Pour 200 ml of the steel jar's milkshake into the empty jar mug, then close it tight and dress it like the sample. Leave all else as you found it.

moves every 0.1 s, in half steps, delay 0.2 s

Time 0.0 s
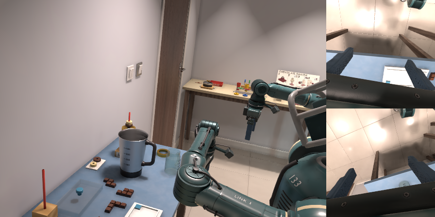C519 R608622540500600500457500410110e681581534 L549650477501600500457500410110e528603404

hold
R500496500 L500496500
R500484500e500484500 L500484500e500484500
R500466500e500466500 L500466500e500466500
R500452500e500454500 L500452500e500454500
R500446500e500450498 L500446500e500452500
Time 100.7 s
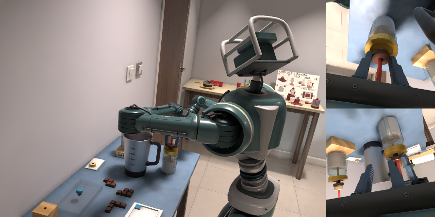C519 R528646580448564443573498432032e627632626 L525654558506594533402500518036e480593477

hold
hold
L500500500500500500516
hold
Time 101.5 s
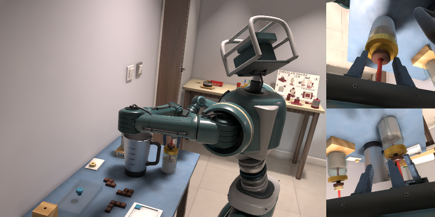C519 R528646580448564443573498432032e627632626 L525654558506594533402500518052e480593477

L500464500
L500438500
L496416499500498500497
L489404498500494498496
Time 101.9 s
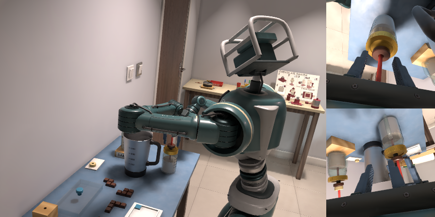C519 R528646580448564443573498432032e627632626 L525650558506594533402500518052e480591477

L477404496498488498510
L454408492493482497503e505446481
L431422488493476497500
L410440485493472497500
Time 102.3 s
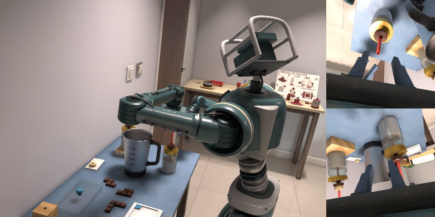C519 R528646580448564443573498432032e627632626 L522631558505594533401501514051e481581475

L398458484493472495500
L391476481493472495500
L387492481494470499500
L385506482494470499500
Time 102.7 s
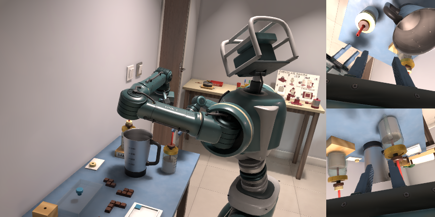C519 R528646580448564443573498432032e627633626 L504617555502596528400504494051e481575468

L385520482494470499497e499506484
L389534481494470499496
L395544482496470501500
L402558485496470501500
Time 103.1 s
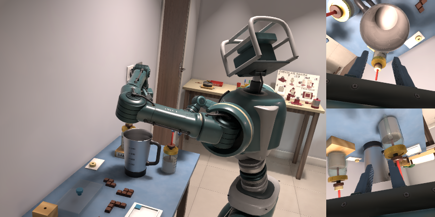C519 R528646580448564443573498432032e627632626 L479618551498597524404505472048e481576464

L408570486496470501500
L419582488496472501500
L429590488496470501500e497534517
L439598490496470503500e498536521
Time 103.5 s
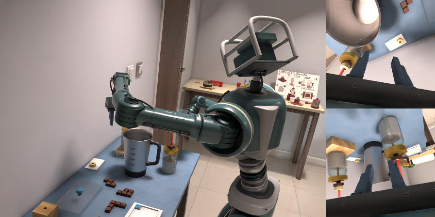C519 R528646580448564443573498432032e627632626 L458630548494598519413504452047e480582465

L450600493496472503500e500538522
L462602494496472503500e502542522
L473588497498476502500e502538522
L484564499500482502500
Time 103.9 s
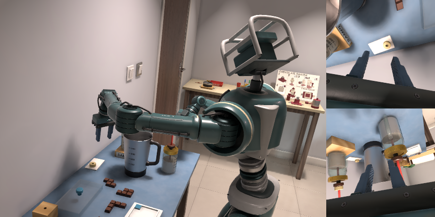C519 R528646580448564443573498432032e627632626 L444650546490598514425502434047e480590469

L492538499500490502500
L498518498
L498504500
hold
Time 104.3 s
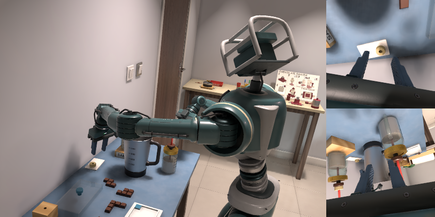C519 R528646580448564443573498432032e627632626 L440665545487598512435500424047e480596472

hold
L496508503
L493520505
L486536511500498500500
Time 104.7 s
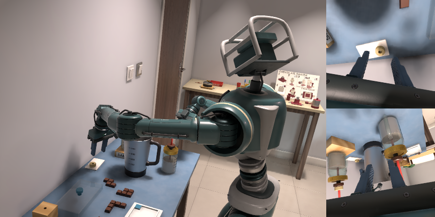C519 R528646580448564443573498432032e627632626 L440666545487598512435500424047e480597473

L480546514500498500497
L478554514
L478556514
L484550511
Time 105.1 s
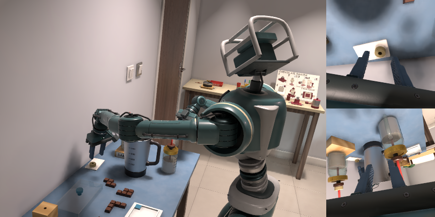C519 R528646580448564443573498432032e627632626 L437673547487598511436500424044e481601478

L489540508500500500497
L495526505500500500496
L496516503
hold
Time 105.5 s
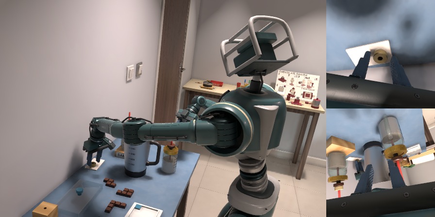C519 R528646580448564443573498432032e627632626 L434683549487599511436500423041e485607486

L500502500
hold
L500500500498500500497
hold
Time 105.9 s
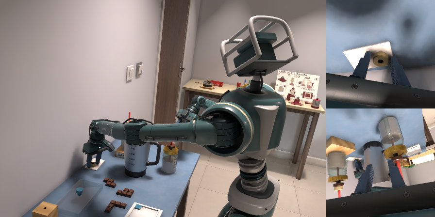C519 R528646580448564443573498432032e627632626 L433685550487599511436501424040e485609488

L500500500500500500497
hold
L500500500500500500497
L500500500
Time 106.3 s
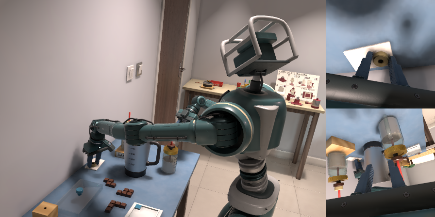C519 R528646580448564443573498432032e627632626 L433685550487599511436500424034e486609488

L500500500500500500497
hold
hold
hold
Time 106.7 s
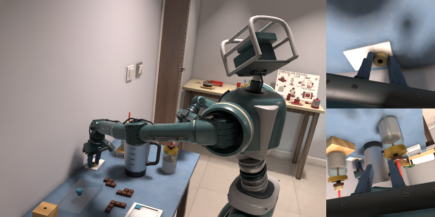C519 R528646580448564443573498432032e627632626 L433685550487599511436500424030e485609488

hold
hold
L500490500
L502476500
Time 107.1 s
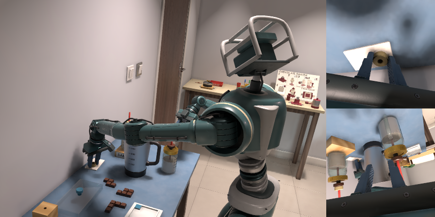C519 R528646580448564443573498432032e627632626 L433685550487599511436500424030e485609488

L504454499500504500500
L509434503500508500500e485458474
L515414503500512500500e484446468
L521402502500516500500
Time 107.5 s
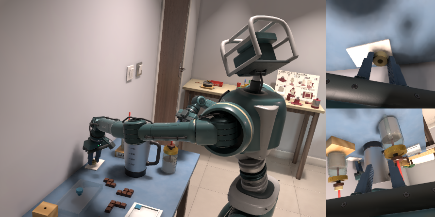C519 R528646580448564443573498432032e627632626 L434680550487599511435500424030e484606485

L529398503500518500500
L536398506500518500500
L542402507500518498500
L548404508500518498500e498448480
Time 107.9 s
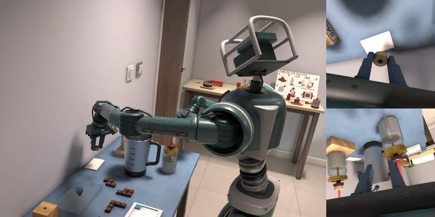C519 R528646580448564443573498432032e627632626 L438660550488598513427500432030e481595478

L558412508500518500500
L565416509500518500500
L573422511500518498500
L579430512498518498500
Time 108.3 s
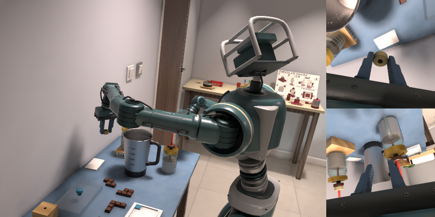C519 R528646580448564443573498432032e627633626 L448639552489598514418500442030e480584473

L586438513498518498500
L590444515500518500500
L596456514500518500500e505472505
L600466515500518498500e506472509
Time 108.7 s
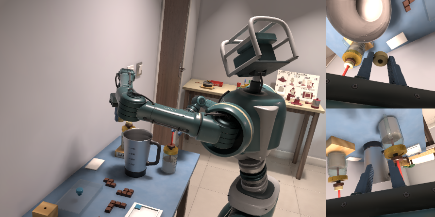C519 R528646580448564443573498432032e627633626 L465624554492599515411500454030e481578472

L604478516500518498500
L604488516500518500500
L604500516500518500500
L604512516500518498500
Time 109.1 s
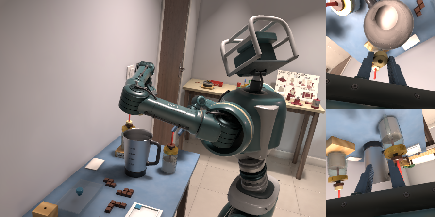C519 R528646580448564443573498432032e627632626 L486616557494598516406500466030e482572474

L600528515500518498500
L592542514500518500500e507506539
L577554513500516500500e507510537
L563558509500514498500
